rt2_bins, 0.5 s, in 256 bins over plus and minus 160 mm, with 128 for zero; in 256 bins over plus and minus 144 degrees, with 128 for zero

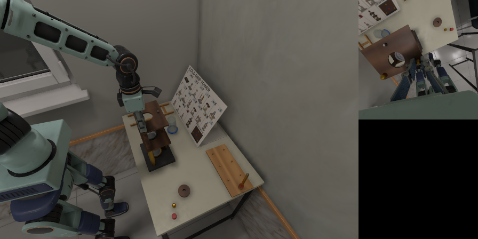R 413 49 341, 0 0 -100, 0 -100 0, 17. Base. Camera 472 -429 874, 12 66 -74, 97 -23 -4

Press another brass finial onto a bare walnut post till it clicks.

0 128 128 126 128 128 128 255 128 128 128
